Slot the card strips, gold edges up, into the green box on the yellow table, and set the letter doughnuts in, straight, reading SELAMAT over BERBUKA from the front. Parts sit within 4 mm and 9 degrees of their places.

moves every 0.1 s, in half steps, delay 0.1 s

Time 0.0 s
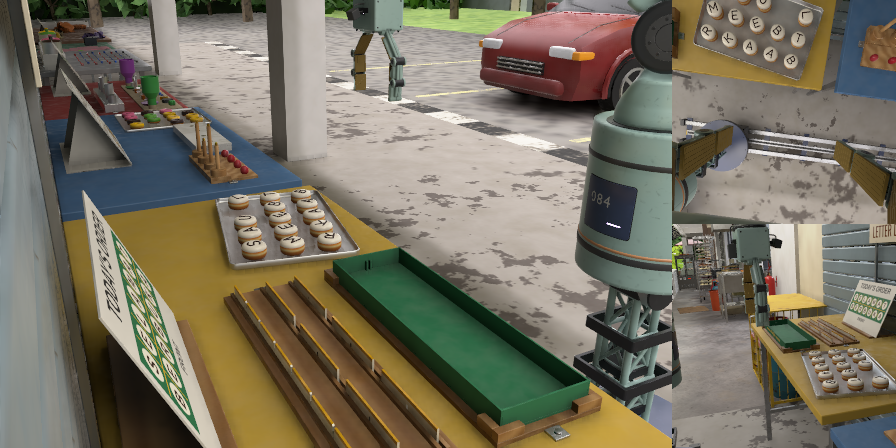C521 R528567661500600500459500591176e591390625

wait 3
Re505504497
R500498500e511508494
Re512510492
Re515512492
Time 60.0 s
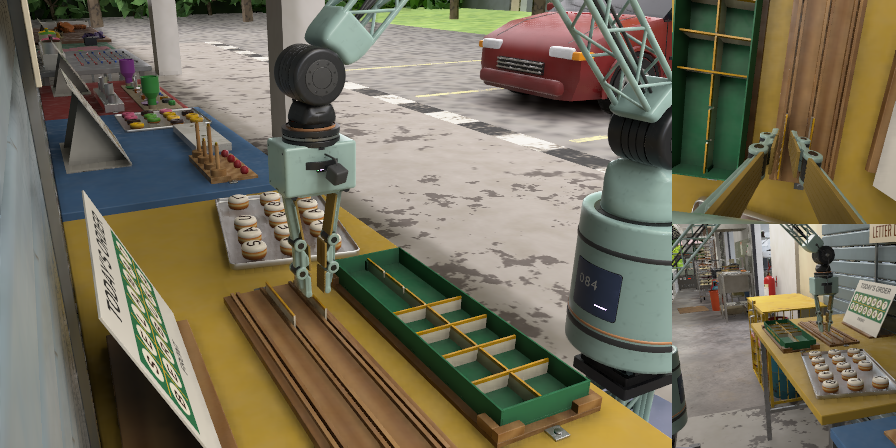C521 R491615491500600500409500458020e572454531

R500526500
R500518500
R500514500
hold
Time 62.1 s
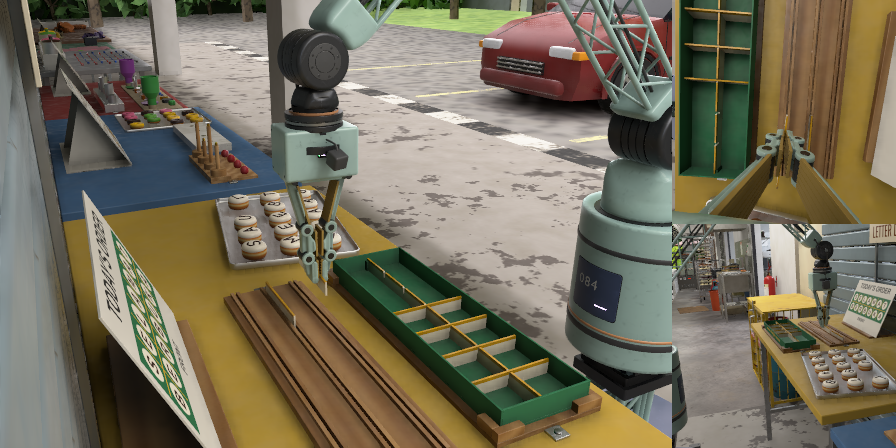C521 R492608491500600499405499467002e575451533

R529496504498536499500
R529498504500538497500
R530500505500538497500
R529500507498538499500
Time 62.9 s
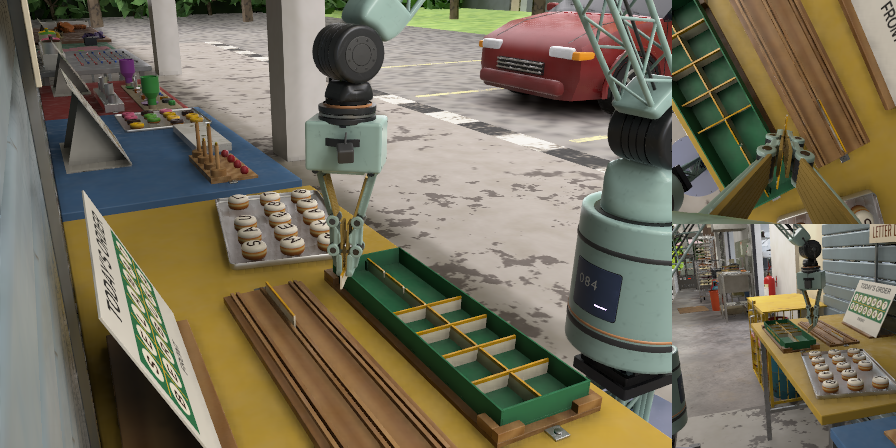C521 R505607493499600497403499524002e583443535

R529500504497538500500
R530500505498538499500
R530500505498538499500
R529500504500536500500
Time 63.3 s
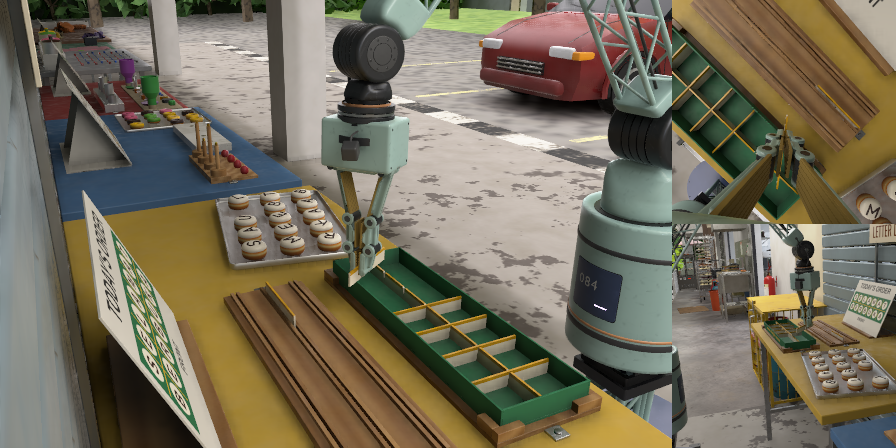C521 R511607494497600496414500551002e588440537

R529498504500536500500
R529500504500538500500
R529500507498538499500
R529502507499538502500
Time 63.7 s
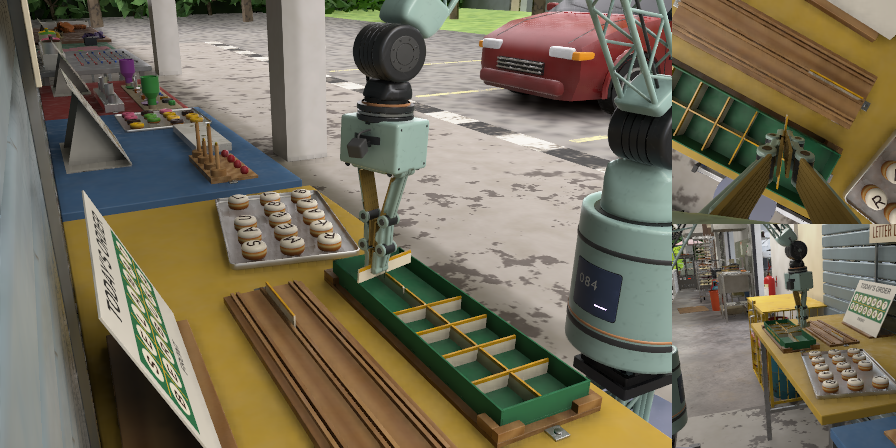C521 R518607495495600496432500574002e592437537

R529502507500536500500
R524504503500532500500
R521508503500526500500
R513508501500516500500
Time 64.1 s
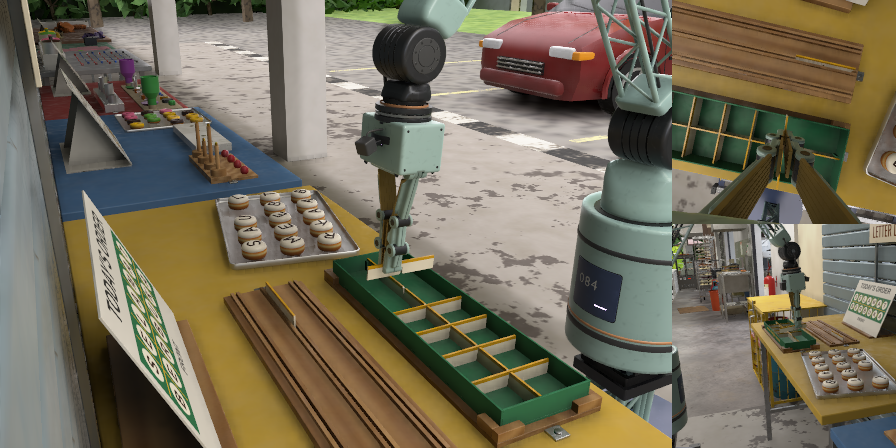C521 R523608496493600497454500589002e596435538

R504508501
R502506501500502497500
R502506501
R500504500
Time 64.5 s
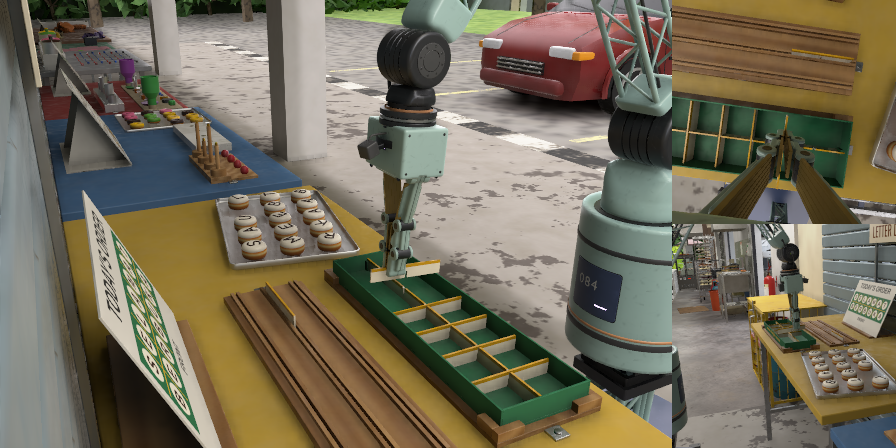C521 R525609497494600497459500591002e596435537

hold
hold
R497508500500500503500
R497516500
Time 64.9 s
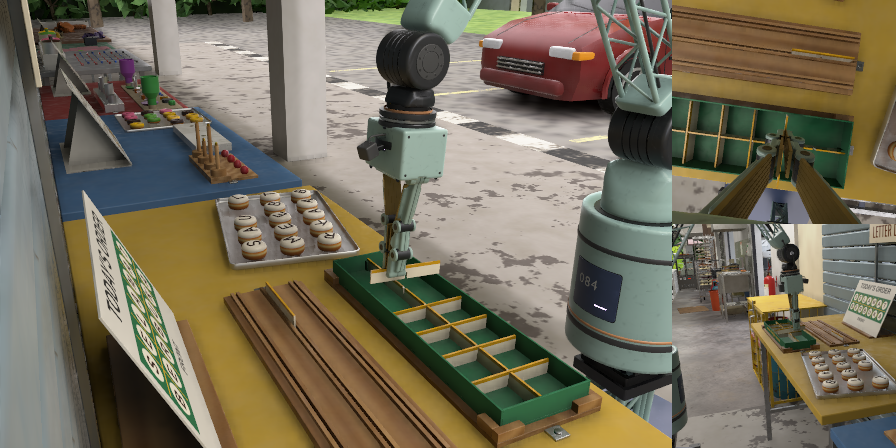C521 R525610496494600497459500591002e596435537

R500516500500500500500
R502510501501500496500
R500508500502500494500
R498510499504500493500
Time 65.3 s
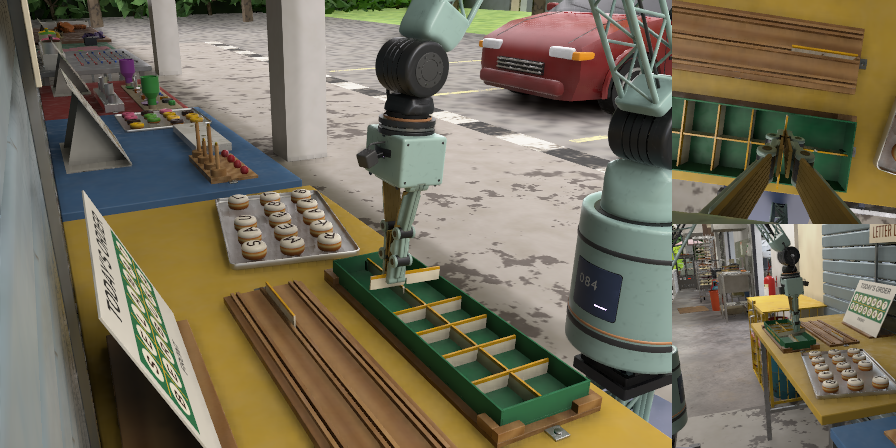C521 R524613497495600498459500591002e594437536

R498512499504500493500
R497514500502500494500
R497520500
R498524499
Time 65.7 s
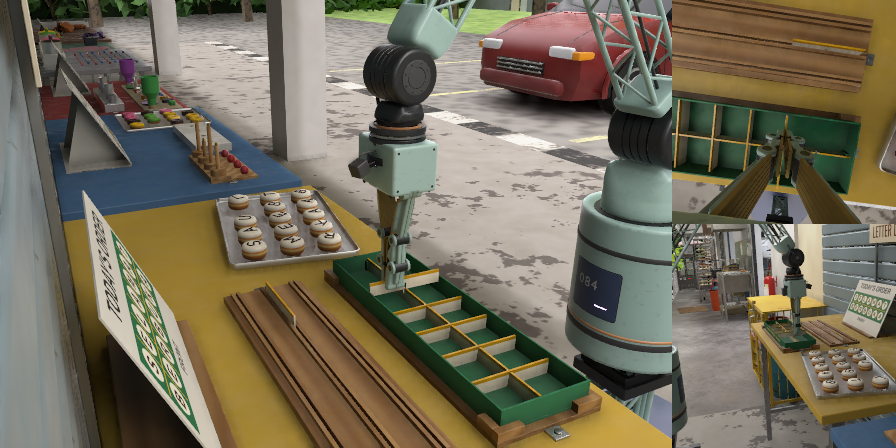C521 R524616497500600500459500591002e590440534

R501524498
R500520500
R500512500
R500506500
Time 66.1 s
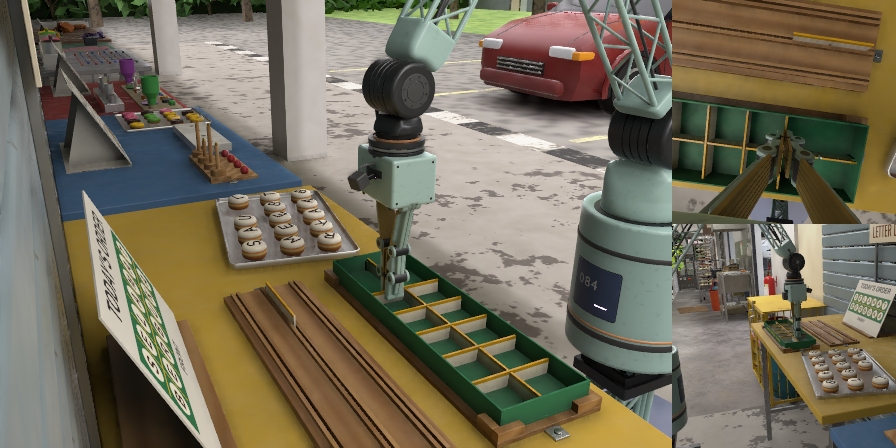C521 R524621496499600500459500591002e587442532

R500504500
hold
hold
R500504500500500500514
hold
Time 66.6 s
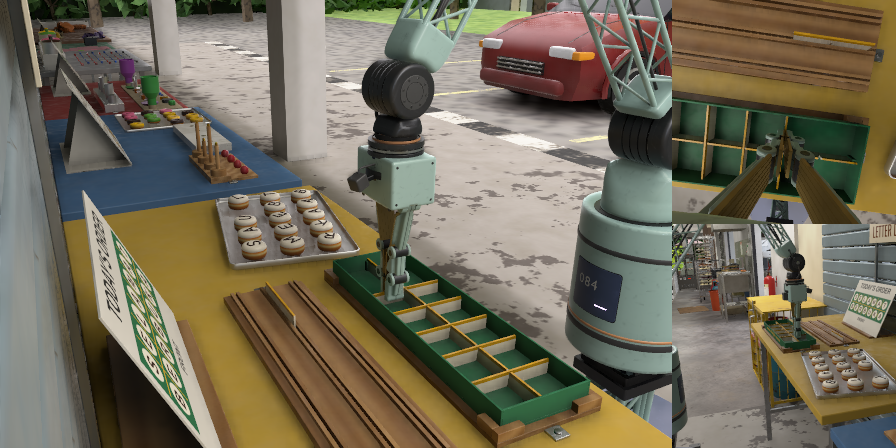C521 R524621496500600500459500591002e586443532

hold
hold
hold
hold
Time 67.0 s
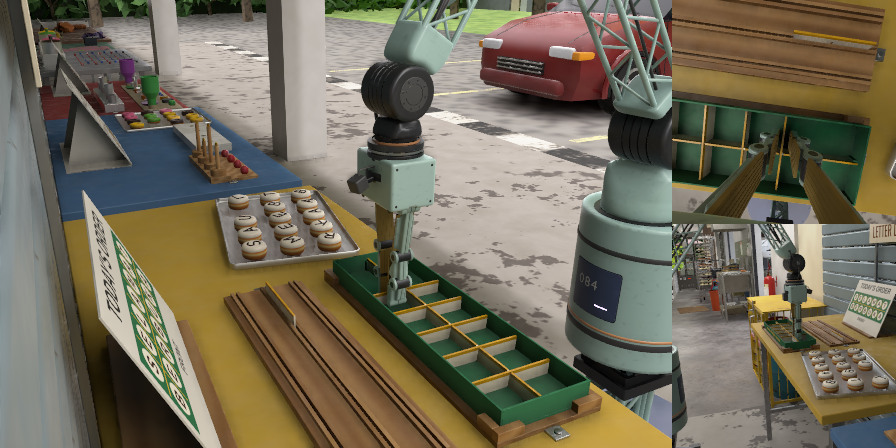C521 R524621496500600500459500591020e586443532

R500486500
R500470500
R497454500499502502500
R493450499500506500500
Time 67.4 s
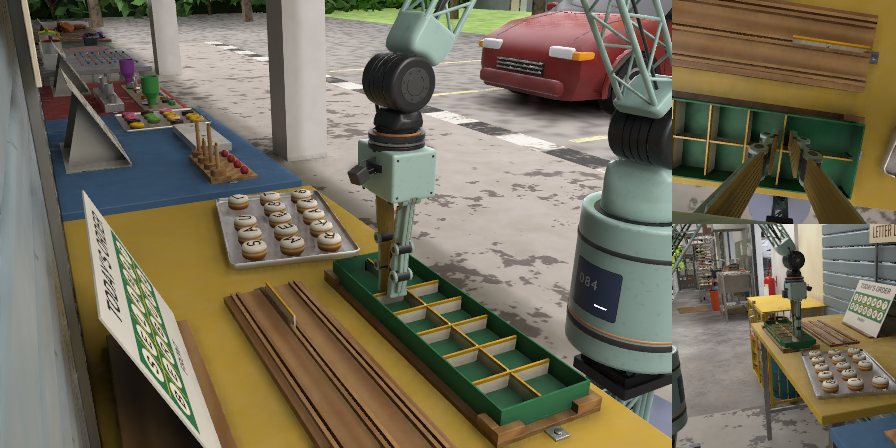C521 R524617496499600500459500591020e588441533

R483458501500516500500
R472474499501526498500
R463488500501532498500
R459498499500536500500
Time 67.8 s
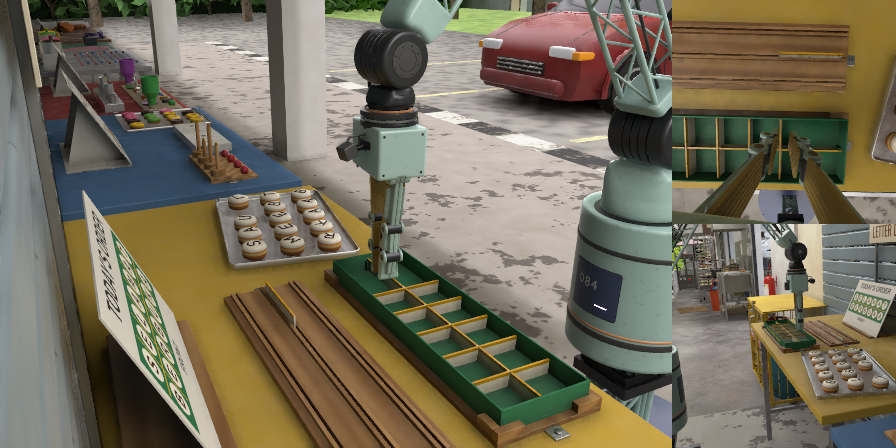C521 R519609496499600500473500596020e591438536

R456500502500538500500
R455500500500538500500
R457500500502538501500
R457502500500538503500
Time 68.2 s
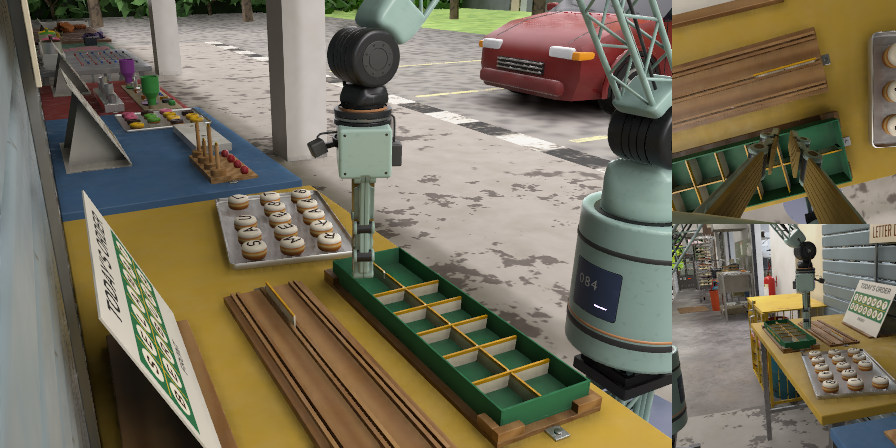C521 R510609497500600500501500600020e586442536

R456502499500538503500
R456500502500538503500
R457502500499538502500
R457500500499538502500
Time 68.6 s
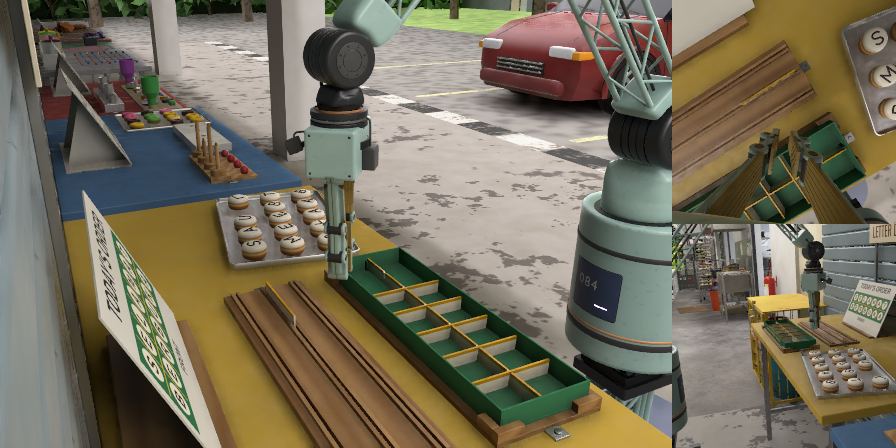C521 R500609496500600501530499595020e580446535

R456500499500538503500
R456500499502538501500
R457502500500538503500
R457504500500538503500
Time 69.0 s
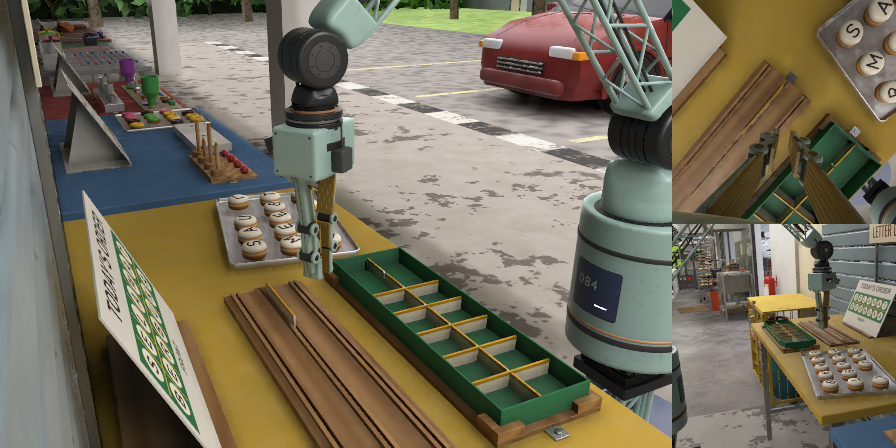C521 R491609496500600501557499582020e575450535

R457508500499538502500
R455512500499538502500
R456514502500538503500
R459516499500536503500
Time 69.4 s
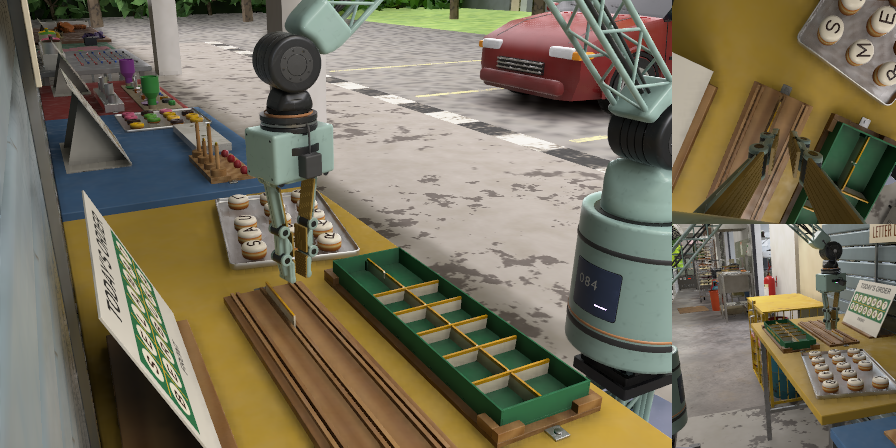C521 R481611497501600501579499562020e568455534

R464512498500532503500
R470510501499526502500
R482508500499516502500
R492506501
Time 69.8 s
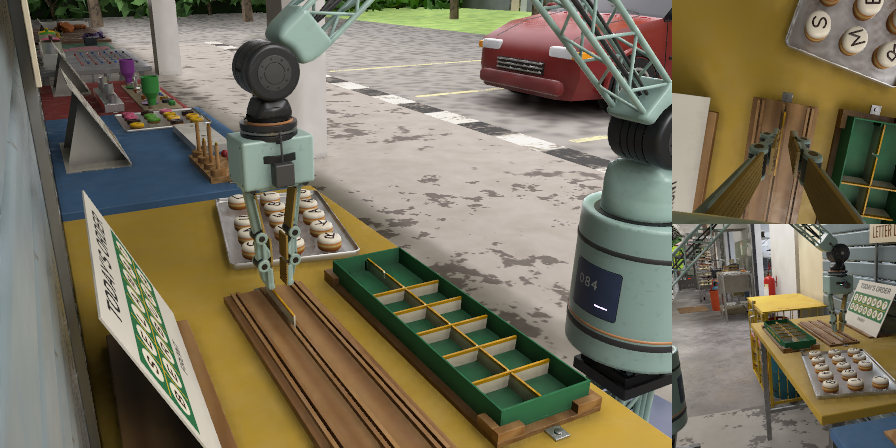C521 R474613496501600501590499543020e563460534

hold
R499500502500500503500
R500500500
hold
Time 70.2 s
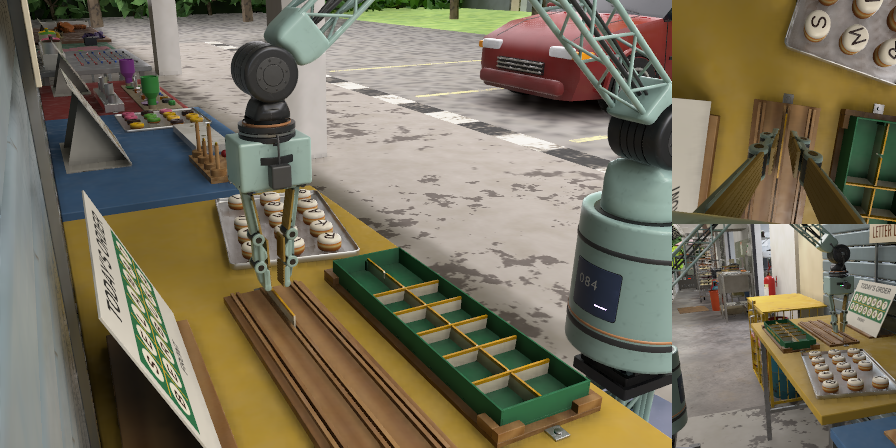C521 R473614496500600501591500541020e562461534

hold
hold
R499510502
R499520502
R499528502498500499500
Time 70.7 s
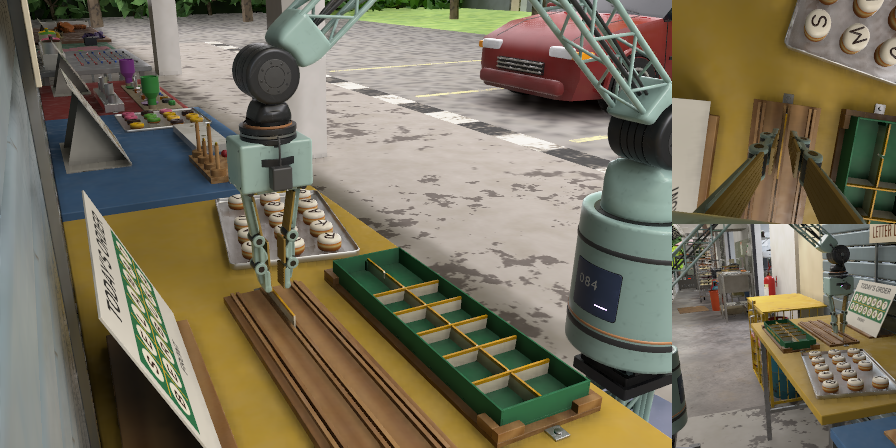C521 R473615496500600501591500541020e562461534

R500526500
R498518499
R498512499
R500506500
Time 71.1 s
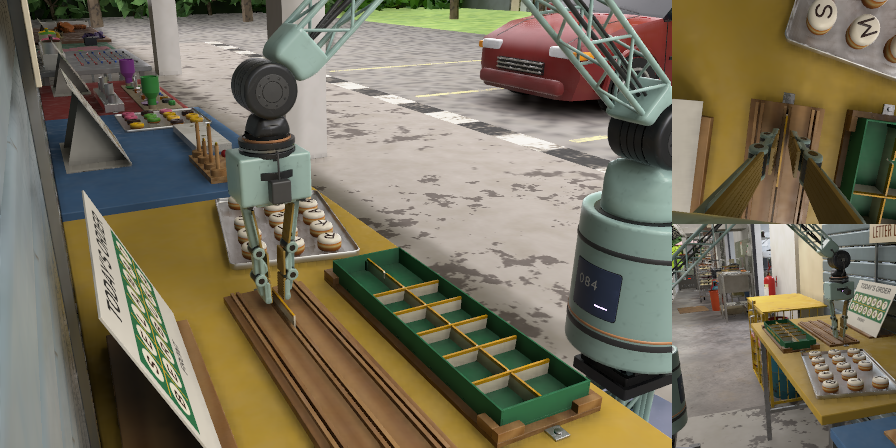C521 R473620496500600500591500541020e560464533

R500504500
hold
R500500500500500500480
hold
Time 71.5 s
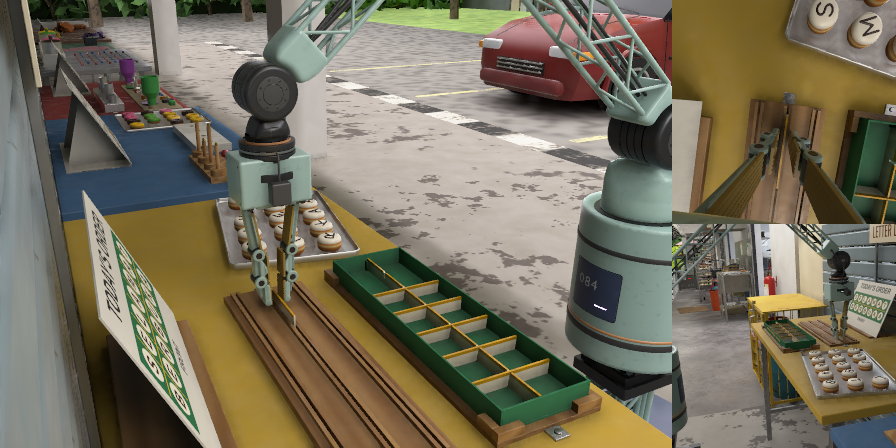C521 R473621496500600500591500541020e559464533

hold
hold
hold
hold
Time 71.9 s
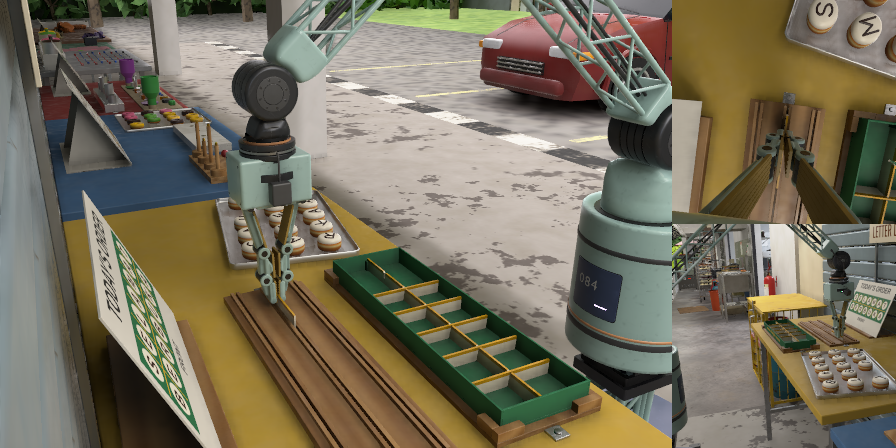C521 R473621496500600500591500541001e559464533

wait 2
R500484500
R500468500
R502450501500498500500
R506446502501494498500
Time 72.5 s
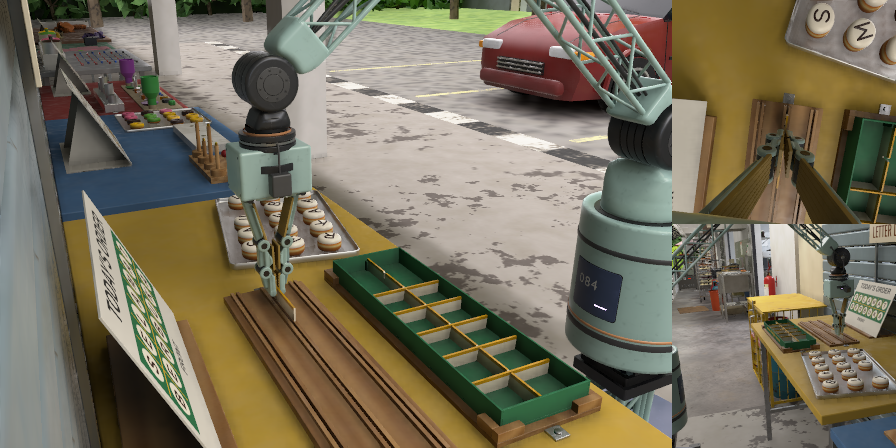C521 R473616496500600500591500542001e561463533

R516454506501484498500
R525470508501476498500
R532484512503468500500
R536494513503464500500
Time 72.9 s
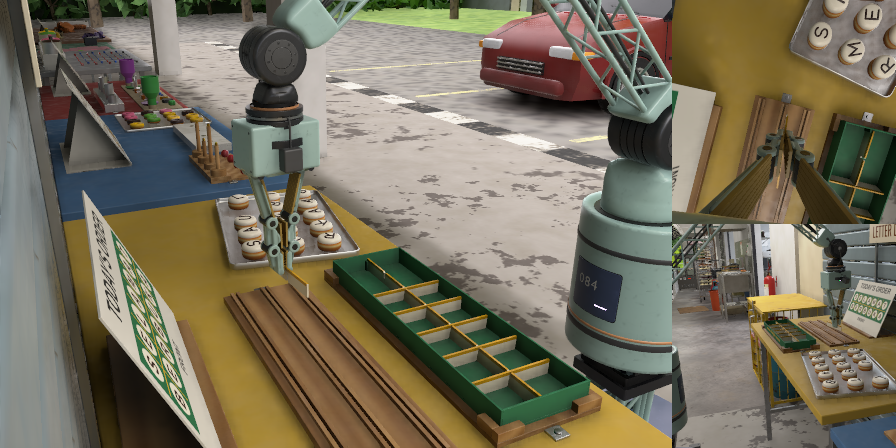C521 R477607498500600500584500554001e566456535

R538500514503462500500
R538500514503462500500
R538498514501462498500
R538498514501462498500
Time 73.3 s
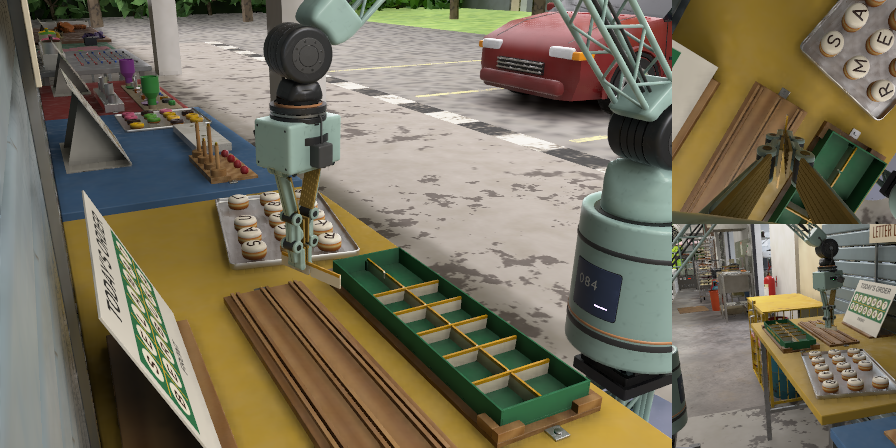C521 R485607501498600502565500576001e572451537

R536502513501462498500
R536500513502464501500
R538500514502462501500
R538498514503462500500
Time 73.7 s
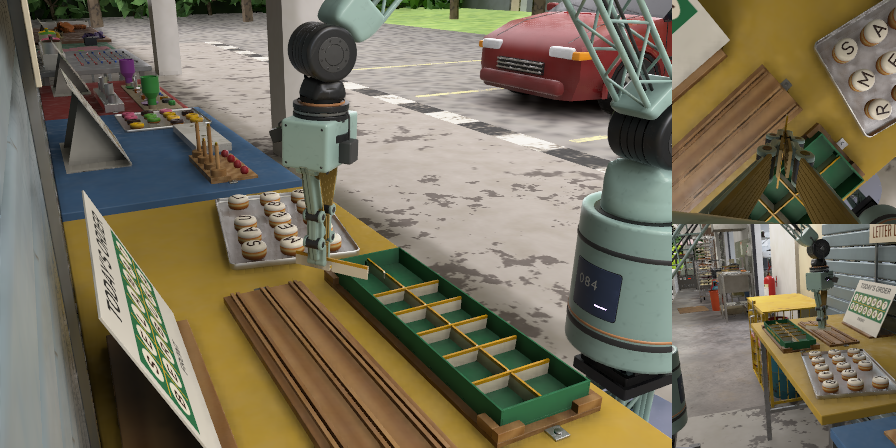C521 R494607504496600501540500592001e578446539

R538498514501462498500
R538500514501462498500
R538500514500462500500
R539500513500464500500
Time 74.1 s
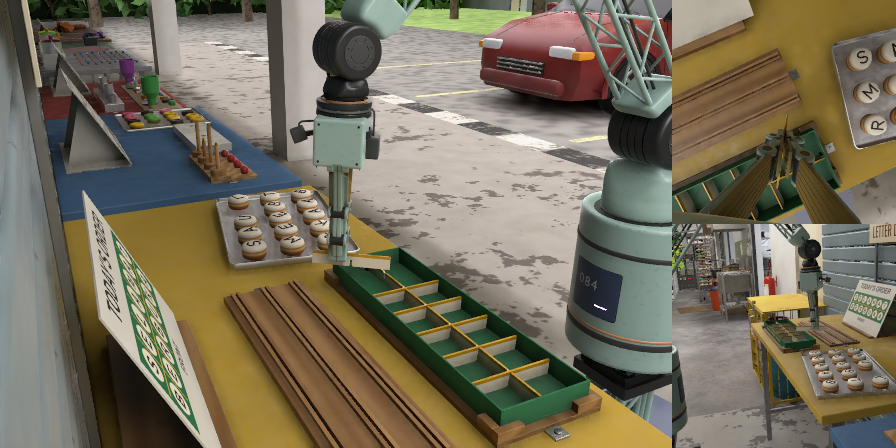C521 R502607507495600501511500599001e583442541

R536500513500462500500
R536500513500462500500
R538500514500462500500
R536504513500464500500
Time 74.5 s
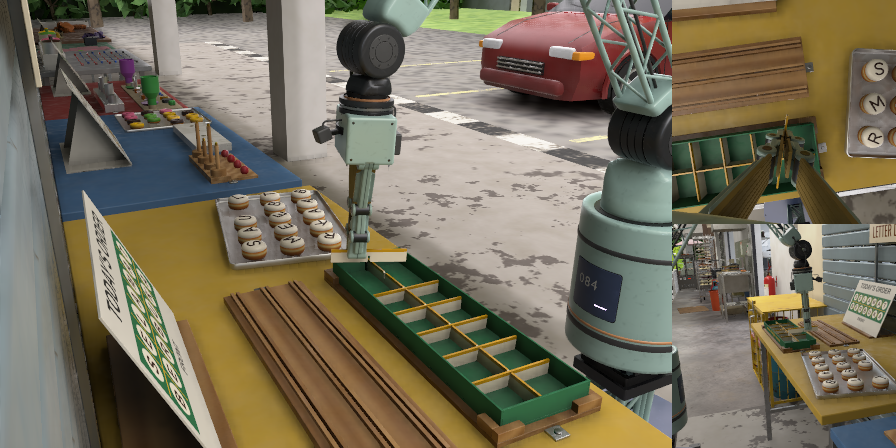C521 R510607510494600499482500598001e589437544

R532504512500468500500
R526508510500474500500
R516508506501484498500
R507508504501492498500
